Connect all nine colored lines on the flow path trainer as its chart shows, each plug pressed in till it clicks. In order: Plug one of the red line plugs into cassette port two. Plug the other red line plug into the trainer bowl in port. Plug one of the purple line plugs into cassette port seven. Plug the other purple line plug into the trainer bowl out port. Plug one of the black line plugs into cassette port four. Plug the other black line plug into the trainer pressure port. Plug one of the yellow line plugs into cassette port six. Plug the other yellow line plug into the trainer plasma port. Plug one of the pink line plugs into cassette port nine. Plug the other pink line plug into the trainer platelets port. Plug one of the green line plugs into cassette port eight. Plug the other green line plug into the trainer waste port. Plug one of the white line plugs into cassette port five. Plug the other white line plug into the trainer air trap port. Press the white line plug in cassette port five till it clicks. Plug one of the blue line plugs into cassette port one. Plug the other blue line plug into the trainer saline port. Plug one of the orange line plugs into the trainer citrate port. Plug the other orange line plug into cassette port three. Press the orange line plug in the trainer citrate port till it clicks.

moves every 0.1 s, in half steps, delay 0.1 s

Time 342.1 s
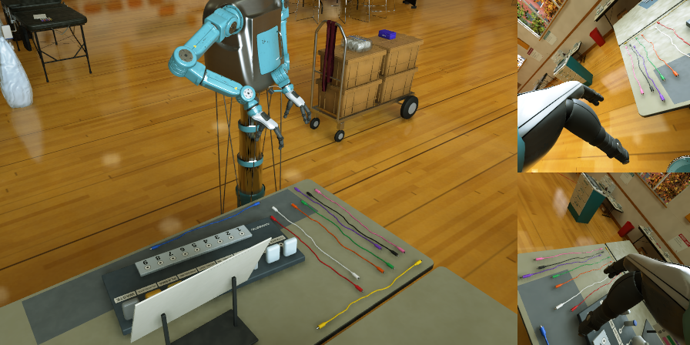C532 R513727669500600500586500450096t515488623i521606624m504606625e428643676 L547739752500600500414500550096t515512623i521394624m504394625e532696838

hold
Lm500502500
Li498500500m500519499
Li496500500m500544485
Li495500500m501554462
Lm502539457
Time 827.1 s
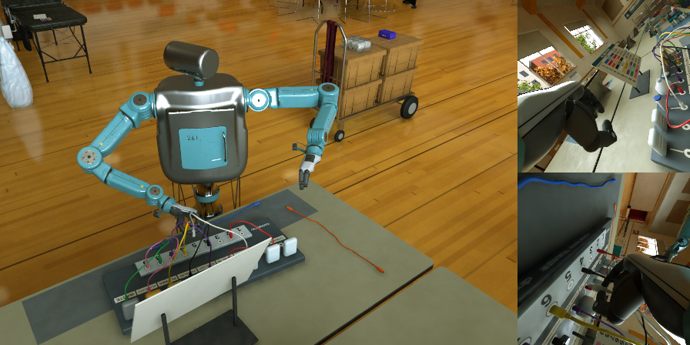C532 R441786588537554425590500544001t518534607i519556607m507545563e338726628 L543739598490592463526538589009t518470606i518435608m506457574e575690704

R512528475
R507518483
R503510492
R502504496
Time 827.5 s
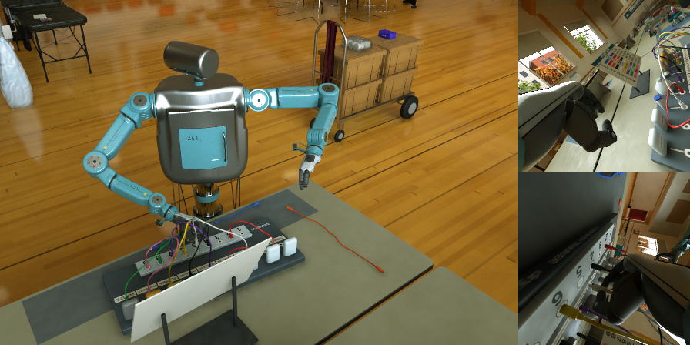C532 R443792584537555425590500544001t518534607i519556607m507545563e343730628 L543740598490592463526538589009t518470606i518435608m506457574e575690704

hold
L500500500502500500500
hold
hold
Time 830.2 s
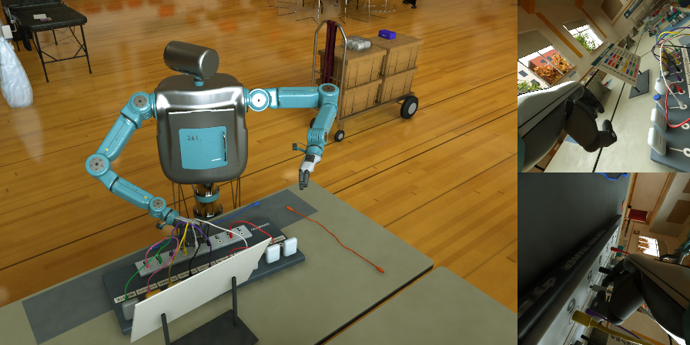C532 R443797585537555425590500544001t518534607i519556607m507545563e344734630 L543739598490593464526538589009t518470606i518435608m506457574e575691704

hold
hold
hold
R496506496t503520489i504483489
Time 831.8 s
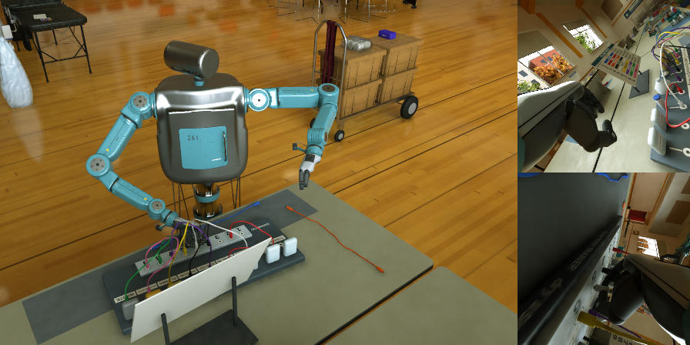C532 R442798585538555426589499545000t515536605i518558609m507545563e345735631 L543739598490593464526538589009t518470606i518435608m506457574e575691704

hold
R490518497
hold
R492516497t505518489
R494510500t504517491i504481488
R498506504t503512494i503486492
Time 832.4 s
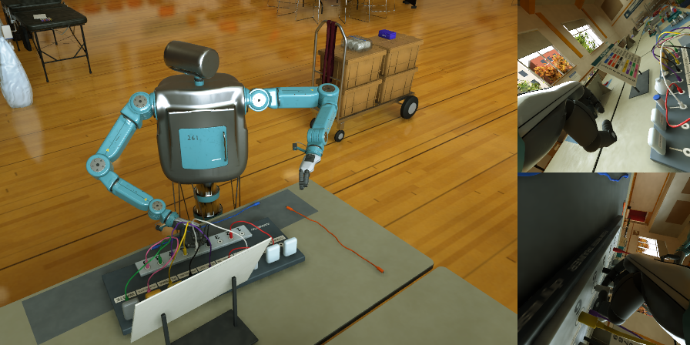C532 R442799584538555426589499545000t515536605i518558609m507545563e345735631 L543739598490593464526538589009t518470606i518435608m506457574e575691704

R498504504t501504498i501495498
Rt500499500i500501500
Rt500499500
Rt500498500i500502500
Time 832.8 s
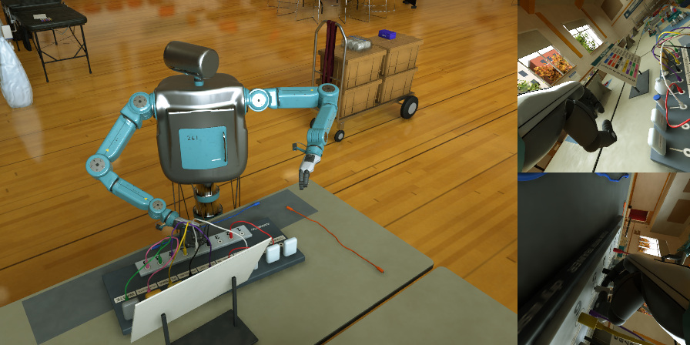C532 R442799585537556426590500544002t515535606i518558609m507545563e345735630 L543739598490593464526538589009t518470606i518435608m506457574e575691704

R500500498500500500500t500497500i500503499
Rt500496500i499504500
Rt501498500i500504500m500499502
R502498500t502499501i500502500m500499506
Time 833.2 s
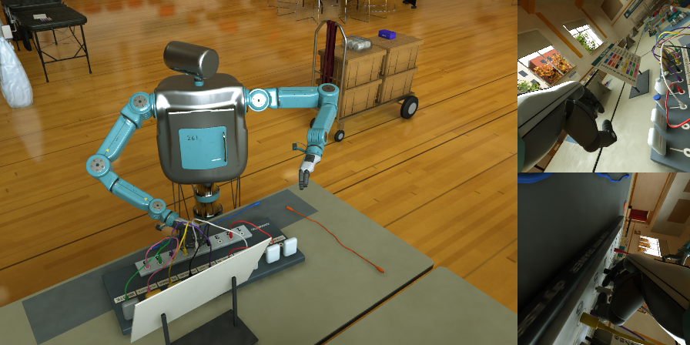C532 R442799585537556426590500544007t515531606i518562609m507545563e345735631 L543739598490593464526538589009t518470606i518435608m506457574e575691704

R502494498498500498500i500501499m500498507
R502490498i500500499m500500506
R502488498498500498500t501500500m500501505
R502488496m500501504
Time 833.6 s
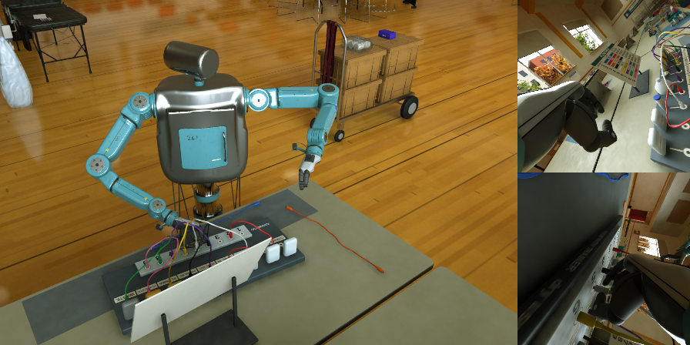C532 R442798585537555425590500544007t517531606i518563608m507543570e344735631 L543739598490593464526538589009t518470606i518435608m506457574e575691704

R500492496
hold
R500500500
Rt500503500i500497500
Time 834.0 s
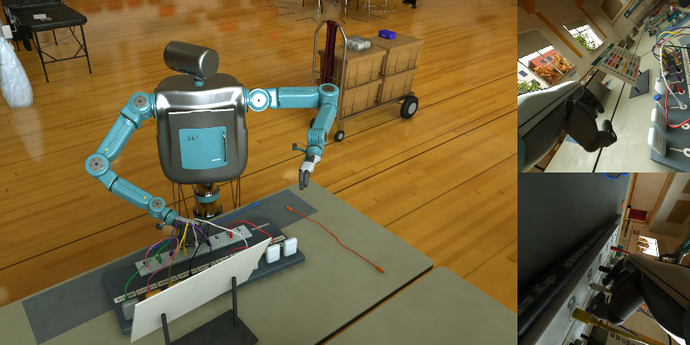C532 R442796584537555425590500544008t517531606i518563608m507544574e344734630 L543739598490593464526537589009t518470606i518435608m506457574e575691704

Rt500505500i500495500
hold
Ri500495500
Rt501500499i501497499
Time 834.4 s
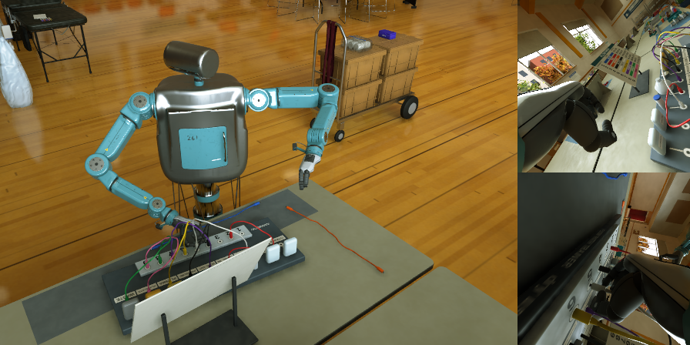C532 R442796584537555425590500544002t517535607i518560608m507544574e344734630 L543739598490593464526537589009t518470606i518435608m506457574e575691704

Rt501506496i501492496m500500498
Rt502511493i503488492m500500497
Rt502514493i503487492m500500497
Rm500500497
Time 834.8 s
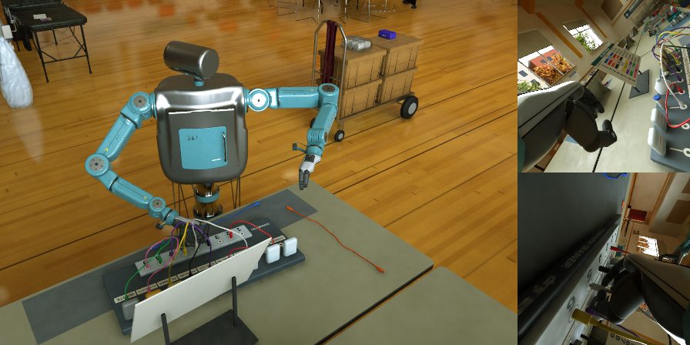C532 R443796584538554425590499545001t518535606i521558608m507544571e344734630 L543739598490593464526537589009t518470606i518435608m506457574e575691704

Ri501486492m500500497
Rt502513493m500500497
R500504500m500500497
R500506500
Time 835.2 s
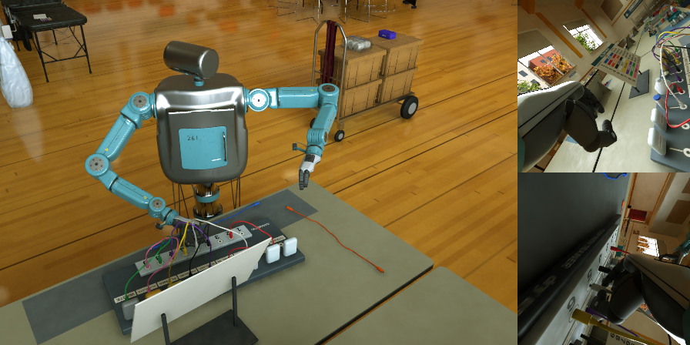C532 R442796584538555425590499544000t517535606i518557608m507544568e344734630 L543739598490593464526538589009t518470606i518435608m506457574e575691704

Rm500500497
hold
hold
R498508498t503518489i504482488m500501498
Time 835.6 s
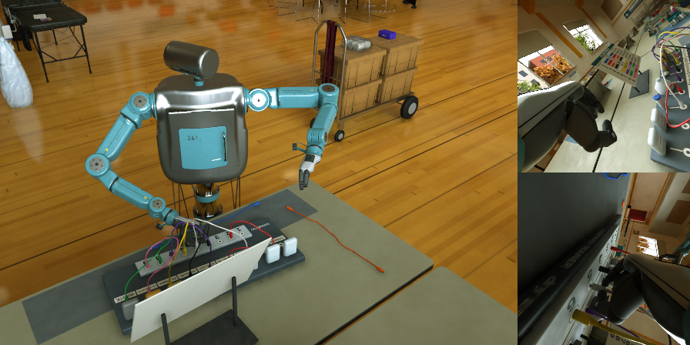C532 R442796584538554425590499544000t517536606i518558608m507544565e344735630 L543739598490593464526538589009t518470606i518435608m506457574e575691704

R498510498t503519488i504481487
R496514498t503520488
R494516500i505480486
R492516501
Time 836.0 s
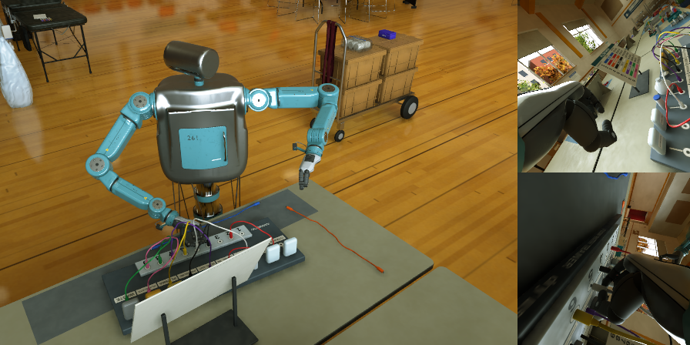C532 R443797584538554425590499545000t516536605i519558608m507545563e344735631 L543739598490593464526538589009t518470606i518435608m506457574e575691704

R492516501
R492516499
R492516499
R492518499
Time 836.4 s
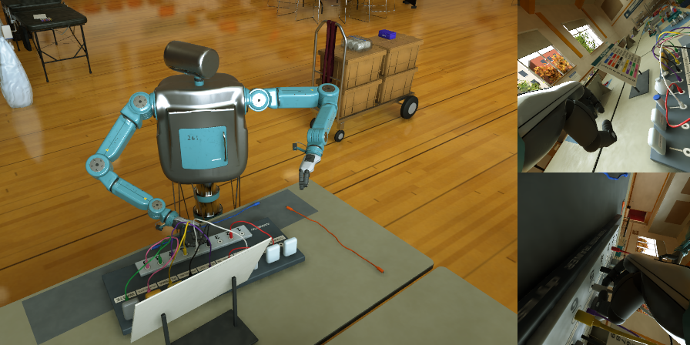C532 R442798584538554425589499545000t515536605i518558608m507545563e344736631 L543739598490593464526538589009t518470606i518435608m506457574e575691704

R494518498
R494516500
R494518500
hold
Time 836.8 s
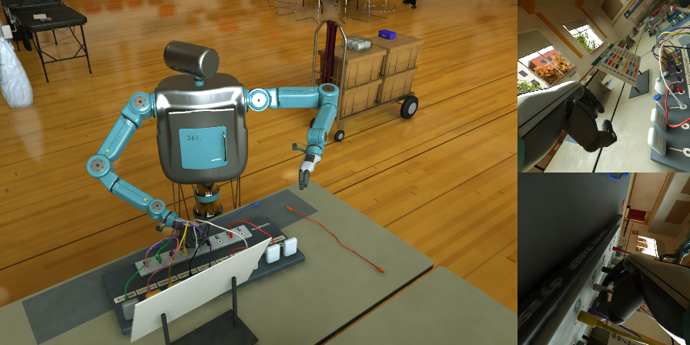C532 R442798584538554425590499545000t515537605i518558608m507545563e345737632 L543739598490593464526538589009t518470606i518435608m506457574e575691704

hold
hold
R494508502
R496500502t504515492i503484490
R498498502t501505497i501494497
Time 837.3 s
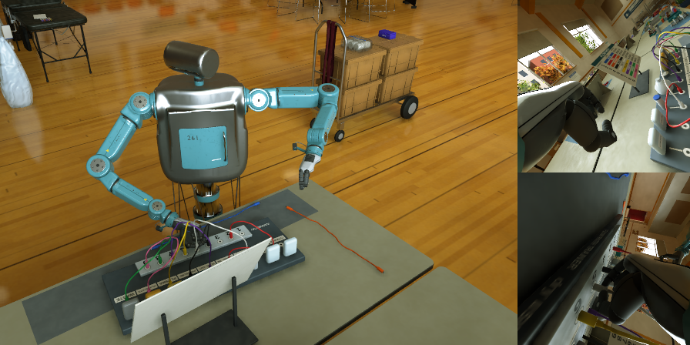C532 R442798584538554425590499544000t515537606i518558608m507545563e345736632 L543739598490593464526538589009t518470606i518435608m506457574e575691704

Rt500499500i500501500
Rt499499500
Rt499498500i499502499
Rt500497501i500502499
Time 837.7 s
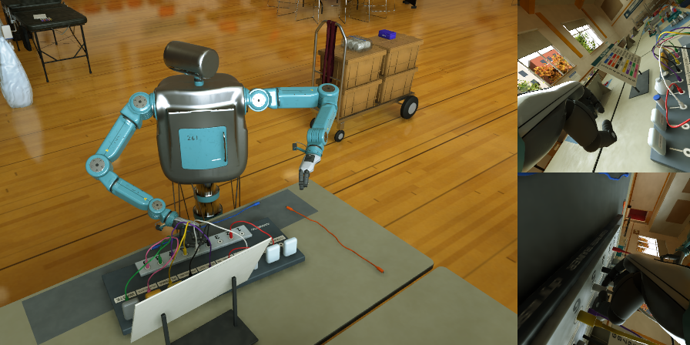C532 R442798584537555425590499544002t515535606i518560609m507545563e344736631 L543739598490593464526538589009t518470606i518435608m506457574e575691704

Rt500498500
Rt500500499
R500500502t501500500i500501500m500499504
R496498506t502500500m500499506
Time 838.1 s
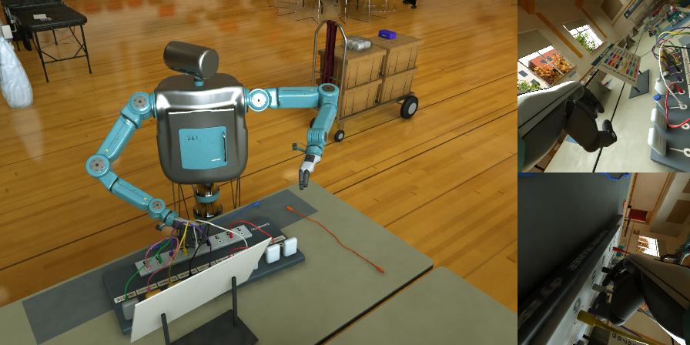C532 R442798584537555425590500544005t515533606i518562608m507545563e344736631 L543739598490593464526538589009t518470606i518435608m506457574e575691704

R495494512t502499501m500500506
R490488523m499500506
R484478533i500499500m499500505
R479462540m500500504
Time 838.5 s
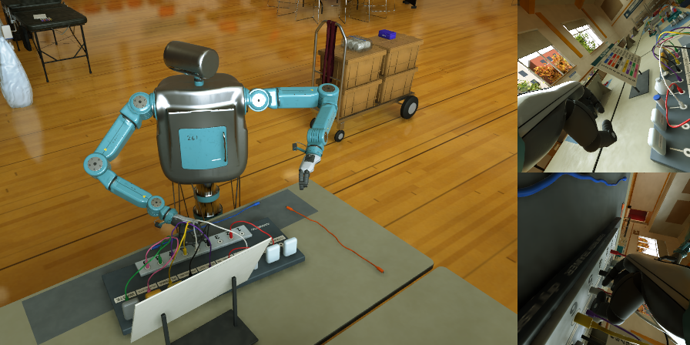C532 R441797587537555425590499544005t517533606i518562608m507544570e342735632 L543739598490593464526537589009t518470606i518435608m506457574e575691704

R479444542t501500500m500500502
R481428539
R484414533m500500501e465430486
R488406527e473424482
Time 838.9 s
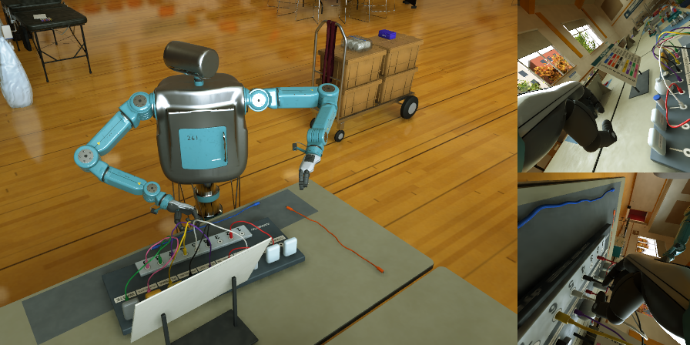C532 R436783597537555425590500544005t518532607i518561608m506544574e334727633 L543739598490593464526538589009t518470606i518435608m506457574e575691704

R491406521e477428486
R495428514e483448491
R497454508
R498478504
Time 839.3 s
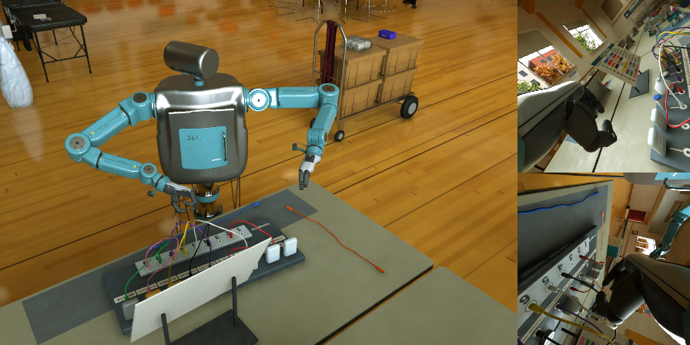C532 R434766601537555425590500544005t518532607i518561608m506544574e329713630 L543740598490593464526537589009t518470606i518435608m506457574e575691704

hold
hold
hold
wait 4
Re500500502 Le500508502
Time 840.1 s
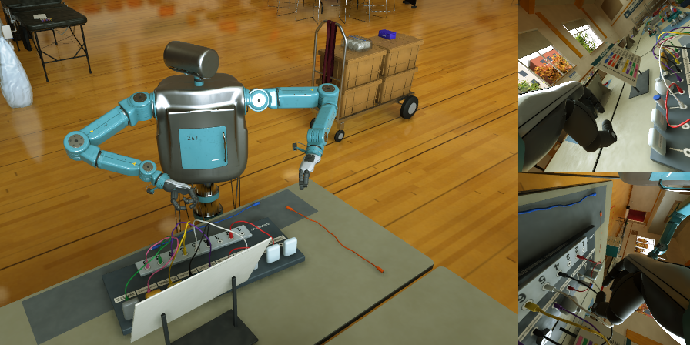C532 R434765601537555425590500544005t518532607i518561608m506544574e328711630 L543739598490593464526537589009t518470606i518435608m506457574e575691704

hold
hold
hold
hold
